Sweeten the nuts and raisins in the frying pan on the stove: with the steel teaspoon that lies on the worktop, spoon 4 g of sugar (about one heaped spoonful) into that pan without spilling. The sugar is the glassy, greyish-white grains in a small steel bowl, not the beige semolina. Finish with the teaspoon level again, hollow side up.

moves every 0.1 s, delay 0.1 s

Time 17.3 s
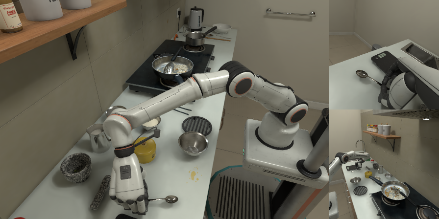C539 R481668338519598501503500400000t525554655i527575657m509562600r486558588l470557580e559584401

hold
hold
R499496505501502500500
R496493510503505500500t501506497i501495497
R492489516505508500500
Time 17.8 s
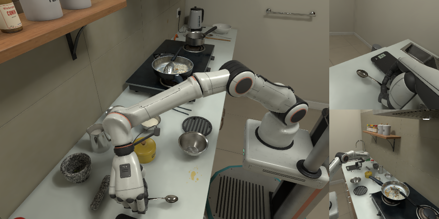C539 R480668340519598502501501400000t525554655i526575657m509562599r486558588l470556580e559583402

R490487521506509501500t501507496i501494496
R487484528507512501500
R486482532508514501500t501508496i502493496m500500499l501500499
R486480534509515501500
R486480534509515502500t501509496i502492496m500500498r499501499
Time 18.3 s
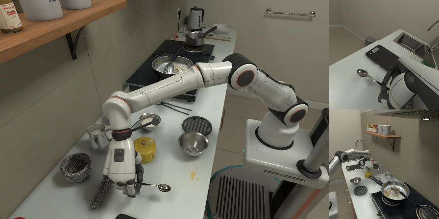C539 R473660354520598509479514403000t525554655i527575657m509562599r486558588l470556579e562577407

R487481533509515502500
R488481535509516502500t501510495i501491495r500501499l500501499
R489481534509515502500
R490482534509515502500
R490482534509515502500t501507497i501493496r500500499
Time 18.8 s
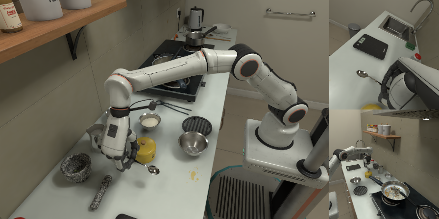C539 R466650373522596518451527417000t525555654i527575657m510562597r486559587l470557578e565572412

R491483534509515503500t501504498i500495497
R492483533509515503500t501503498i500496497m499500501r499500501l501499501
R493484534509515503500
R493485534509515503500i501496498m500500502r500499502l501499502
R494485534508515503500
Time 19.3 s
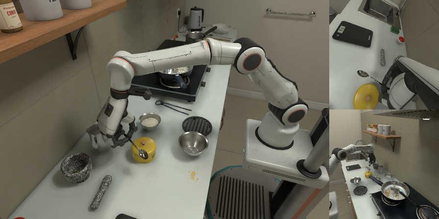C539 R461642392525593526428535440000t524555654i526575657m509562598r486558587l470557579e568568415

R495486533508515503500
R496486534509515503500
R497488533509515504500
R497489532509515504500
R498491533509515503500
